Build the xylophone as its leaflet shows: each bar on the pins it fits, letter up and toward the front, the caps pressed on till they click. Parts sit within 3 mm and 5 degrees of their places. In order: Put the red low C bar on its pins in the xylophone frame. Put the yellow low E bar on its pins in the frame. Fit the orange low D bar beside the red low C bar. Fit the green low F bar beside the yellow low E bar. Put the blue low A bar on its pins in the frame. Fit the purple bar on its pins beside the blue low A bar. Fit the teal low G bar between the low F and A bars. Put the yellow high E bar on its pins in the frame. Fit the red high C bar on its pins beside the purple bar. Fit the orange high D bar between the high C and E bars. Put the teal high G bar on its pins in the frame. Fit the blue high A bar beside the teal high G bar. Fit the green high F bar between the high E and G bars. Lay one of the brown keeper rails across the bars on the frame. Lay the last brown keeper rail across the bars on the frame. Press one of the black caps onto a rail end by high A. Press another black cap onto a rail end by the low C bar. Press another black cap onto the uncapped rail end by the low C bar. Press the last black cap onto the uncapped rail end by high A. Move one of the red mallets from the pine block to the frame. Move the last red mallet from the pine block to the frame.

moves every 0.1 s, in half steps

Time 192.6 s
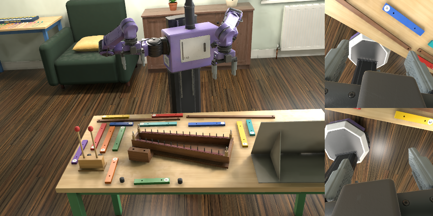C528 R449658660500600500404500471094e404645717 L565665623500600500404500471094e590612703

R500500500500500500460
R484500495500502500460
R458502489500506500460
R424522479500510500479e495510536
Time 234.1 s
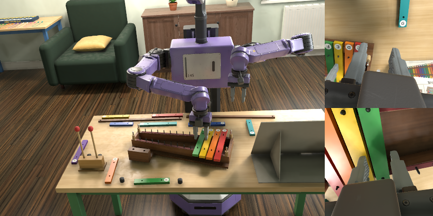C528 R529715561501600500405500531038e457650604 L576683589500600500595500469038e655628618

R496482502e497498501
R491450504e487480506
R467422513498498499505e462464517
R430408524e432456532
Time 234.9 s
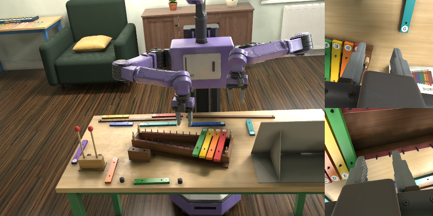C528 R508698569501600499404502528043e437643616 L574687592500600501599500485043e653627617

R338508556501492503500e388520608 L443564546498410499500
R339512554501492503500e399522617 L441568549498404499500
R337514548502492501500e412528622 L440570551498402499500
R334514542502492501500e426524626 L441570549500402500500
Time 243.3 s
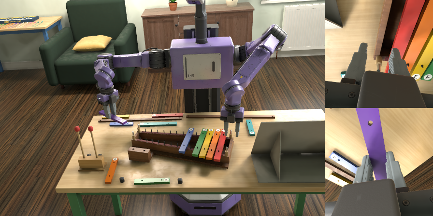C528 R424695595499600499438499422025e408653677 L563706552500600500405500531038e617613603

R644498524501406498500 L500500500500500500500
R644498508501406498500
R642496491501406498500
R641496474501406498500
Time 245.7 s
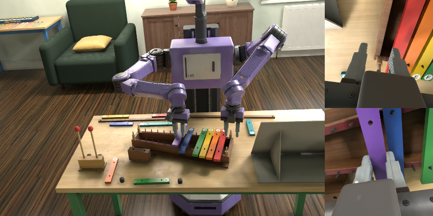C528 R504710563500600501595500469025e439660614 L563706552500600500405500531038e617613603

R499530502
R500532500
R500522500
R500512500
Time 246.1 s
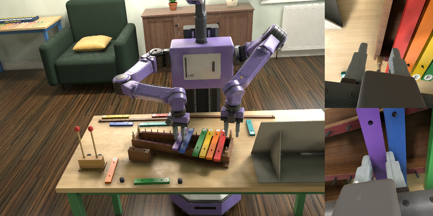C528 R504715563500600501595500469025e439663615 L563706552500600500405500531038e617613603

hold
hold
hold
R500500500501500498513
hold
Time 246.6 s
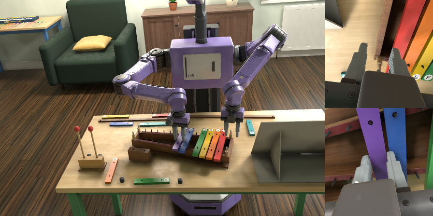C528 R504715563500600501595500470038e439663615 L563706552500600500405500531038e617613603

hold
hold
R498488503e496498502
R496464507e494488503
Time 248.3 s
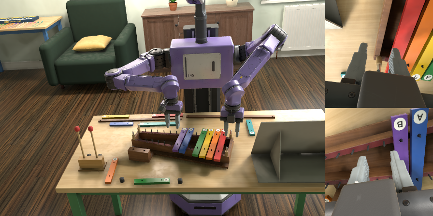C528 R497706578500600500595500469038e427658625 L562706552500600500405500532038e616613603

R497500501 B495500464
L496498502 B493500450
R496500502 B491500438
R498500503 L496500502 B490501430
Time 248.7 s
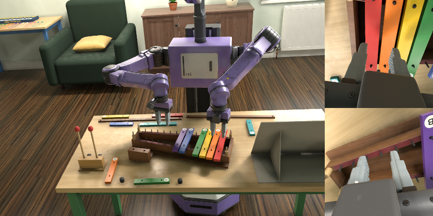C528 R483706587500600500590500457038e421658643 L545706553500600500410500544038e605613597

L497500501 B489501425
B489501423
B489501425
R500500500 B489501429
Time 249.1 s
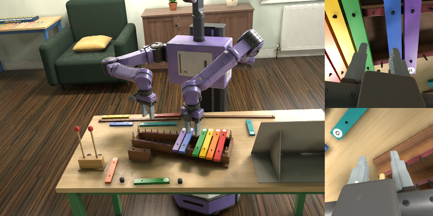C528 R464706608500600500578500438038e415658676 L516706561500600500422500562038e585613590

B490500438
B492500448
L503500499 B495500461
R502500497 B497500475
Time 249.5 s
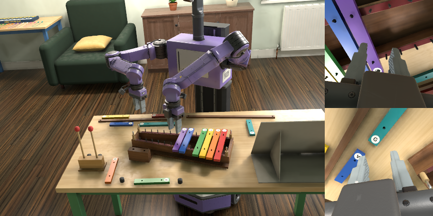C528 R454706625500600500568499427038e416658699 L498706570500600500432500574038e570613588

L504500498
hold
R502498497500500500500
hold
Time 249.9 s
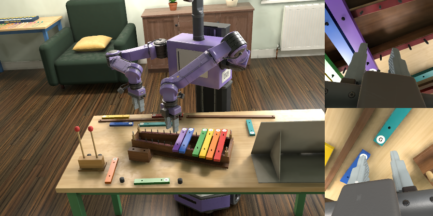C528 R453706626500600500567500425038e416658701 L496706571500600500434500575038e569613588

R500500500 L500500500
hold
hold
R484486511500518500497 L491504532500514500505
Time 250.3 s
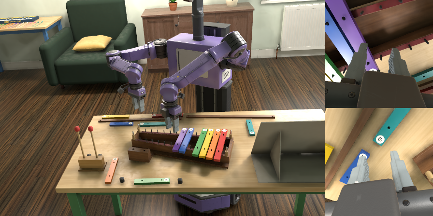C528 R453706626500600500567499425038e416658701 L496706571500600500434500575038e569613588

R463478524500538500500 L478510568500530500500
R436490541500564500500 L464516613500548500500
R417514558500580500500e491494583 L455520640500560500500e454500519
R398540570501586498500e494508601 L450524656500568500500e443504522
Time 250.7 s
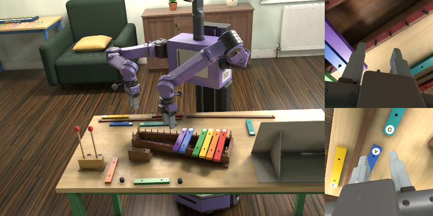C528 R445705631500600499542499409035e415655710 L492709585500600500452500588043e564612590

R385556578503580499500e501514609 L450528661500570500500e434510526
R375564582502566501500 L450532661500570500500e424516530
R376566585502552501500 L453538656500568500500
R391558575501534503500 L461546626502554501500
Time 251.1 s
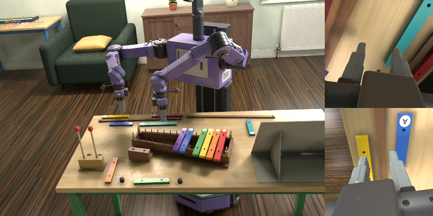C528 R425715644501600500502500400035e415658728 L483714612500600499490501600043e552614595

R411546561502520501500 L473552589502538501500
R446528538502510501500 L486542547502520501500
hold
hold
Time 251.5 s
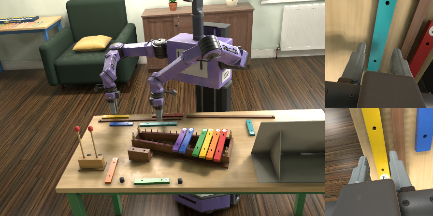C528 R414721652501600500492500400035e417658736 L480721624500600500507500600043e544618598

R500500500499500502500
R500500500 L500500500
hold
hold
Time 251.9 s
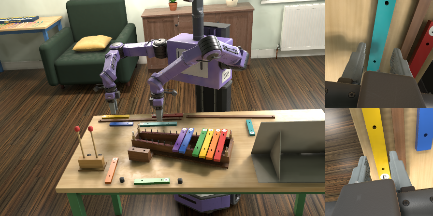C528 R413721653500600500492500400035e417658736 L480721624500600500507500600043e544618598

R501518498 L501518498
R501534498 L501534498
R501548498 L501546498e484528495
R500546500 L498544499
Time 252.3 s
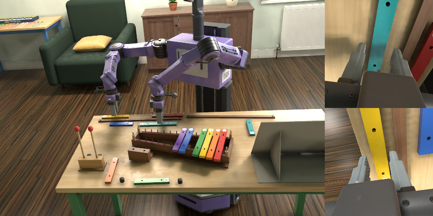C528 R414725652500600500493500400035e417659735 L480725623500600500507500600043e543620598

R500532500 L500532500
R502516501500500500482 L500516500500500500474
hold
hold
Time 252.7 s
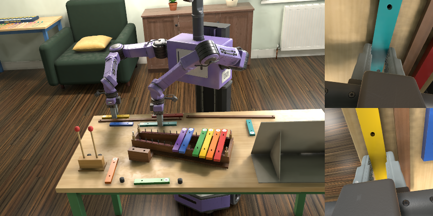C528 R414729652500600500492500400025e417660735 L480729623500600500507500600025e541623598

hold
L503494499500502500500
L515470495500508500500
L536444491500518500500
R500500500 L577432480500536500500e586452464
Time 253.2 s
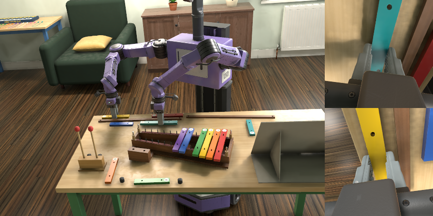C528 R414729652500600500492500400025e417660735 L482726623500600500511500599025e544620597

L617436471500556500500e621456448
L647444463500570500500e649468439
L659452459501578498500e669482441
L656452448499584497500e683500449
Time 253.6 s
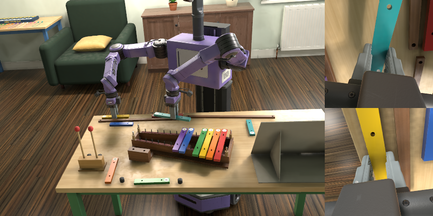C528 R414729652500600500492500400025e417659735 L503715617499600500545501589025e567614588

L647452435499588497500e694520461
L622450411499594497500e689540474
L594450391499596497500e669552488
L555448367499596497500e621554495
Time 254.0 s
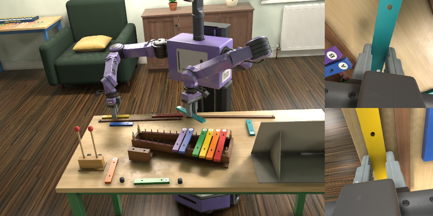C528 R414729652500600500492500400025e417659735 L524707604499600500583501555025e598619582

L520450352499594497500e573548494
L489456341499590497500e520538489
L471466337498584499500e487532483
L461490338498580499500e460532477
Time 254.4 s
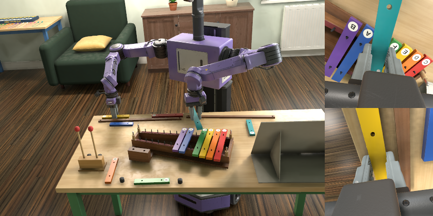C528 R414729652500600500492500400025e417659735 L524699579500600501600500506025e606626581

L460518347497574501500e449540472
L468550384497556501500
L481566426497536501500
L491554464
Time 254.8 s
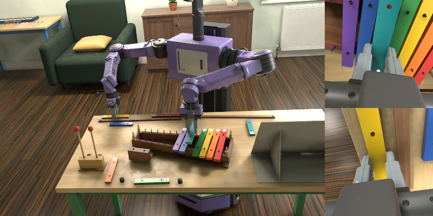C528 R414729652500600500492500400025e417659735 L519705558500600500596500472025e599632577

L496532486499508502500
hold
hold
hold
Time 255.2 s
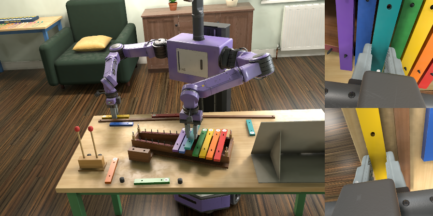C528 R414729652500600500492500400025e417659735 L518709556500600500595500468025e598634576

L503500502
L508500502501498498500
hold
L504502500
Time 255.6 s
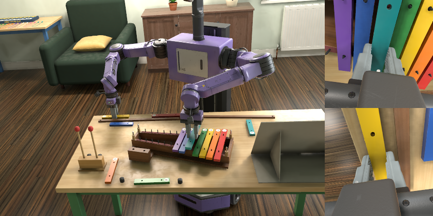C528 R414729652500600500492500400025e417659735 L519709557500600500595500469025e598634576

L502512501
L500522500
L500532500
L500532500
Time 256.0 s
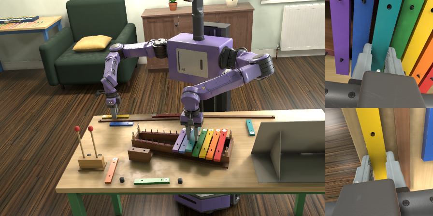C528 R414729652500600500492500400025e417659735 L519713557501600500595500469025e598635576

L499524502
hold
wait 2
L502500501
hold
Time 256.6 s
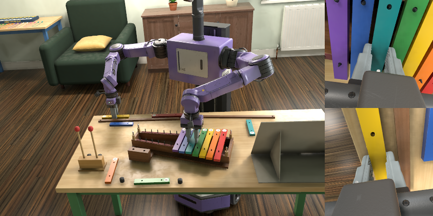C528 R414729652500600500492500400025e417659735 L519715557500600500595500469025e597636575

L500500500500500500513
L500500500
hold
hold
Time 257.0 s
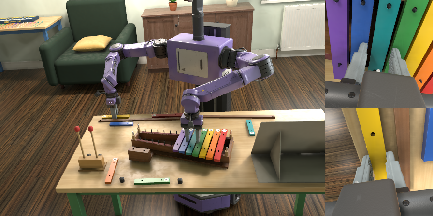C528 R414729652500600500492500400025e417659735 L519715557500600500595500469038e597636575

L499484506500496500500
L493458519500488500500e504484505
L483444553500470500495
R500500500 L469454596500444500500
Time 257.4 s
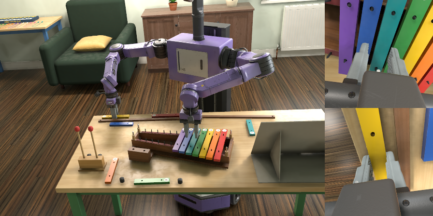C528 R414729652500600500492500400025e417659735 L518709562500600500598500479033e598634576

L457478632500424500500
L452504653500412500500
L449520658500408500500e423448517
L451530659501406498500e408450523
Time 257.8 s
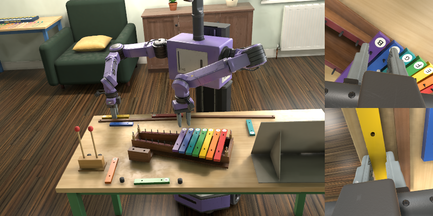C528 R414729652500600500492500400025e417659735 L510709586500600499596500528033e589625579

L451532659500406500500e393450532
L451532659502406501500e381448544
L450532661502406501500e373450558
L450532661502406501500e369454574
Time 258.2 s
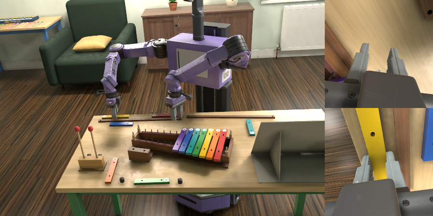C528 R414729652500600500492500400025e417659735 L502714612501600499568500573033e571616585

L450532661502406501500e367460592
L451532659502406501500e370466607
L454530645502414501500e388474608
L462524619501430503500e411484596
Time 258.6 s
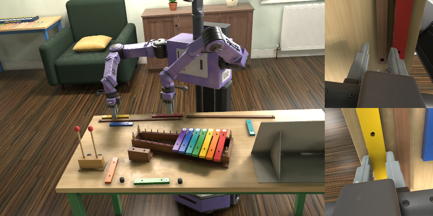C528 R414729652500600500492500400025e417659735 L494720637501600499523500597033e549609602

L474516584501452503500
L484508546502474501500
L492504521502488501500
L497500505
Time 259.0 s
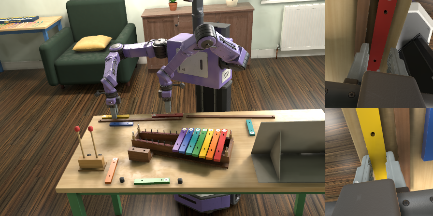C528 R414729652500600500492500400025e417659735 L492721646501600500506500600033e541608611

hold
hold
hold
L498516499502502501500
L497534498502504501500
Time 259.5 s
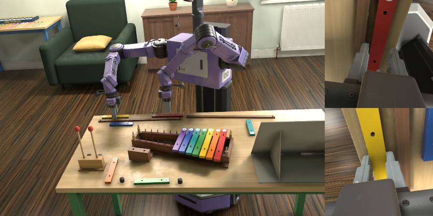C528 R414729652500600500492500400025e417659735 L491722645500600500507500600033e541609611

L497546498
L498544499
L500530500
L502516501499500502484
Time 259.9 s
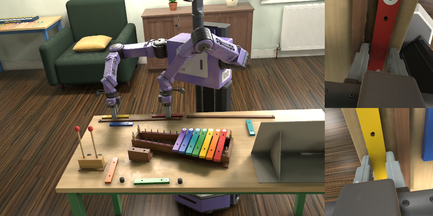C528 R414729652500600500492500400025e417659735 L491729645500600500508500600033e538612612

hold
L500504500500500500500
hold
R500494500
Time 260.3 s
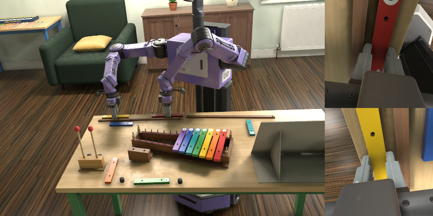C528 R414729652500600500493500400025e417659735 L491729645500600500508500600025e537612612

R501464498
R503426495500502500500 L500504500500500500490
R511386485500510500500e498478496
R523362472501518498500e493476480
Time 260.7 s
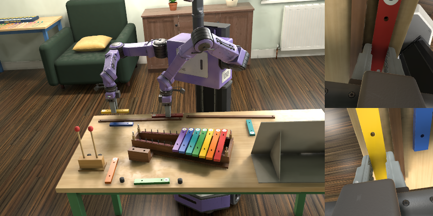C528 R415717651500600500490500401025e417657735 L491729645500600500508500600025e537612612

R544358449501534498500
R564370426501546498500
R583398405501562498500
R595424389500572500500e495458374
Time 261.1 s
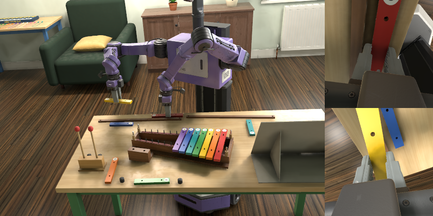C528 R425697639500600500463500407025e415652724 L491729645500600500508500600025e537612612

R606450379500578500500e506460360
R611464375500582500500e518454358
R612472373500584500500e533450357
R613474371500584500500e549446357
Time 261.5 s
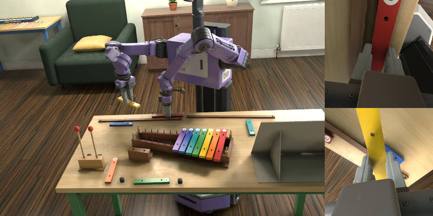C528 R443690618500600501425500434025e417644701 L491729645500600500508500600025e537612612

R613474371498584499500e563450361
R614476372498584499500e578454363
R614476372498586499500e592456371
R614482372498584499500e606466374
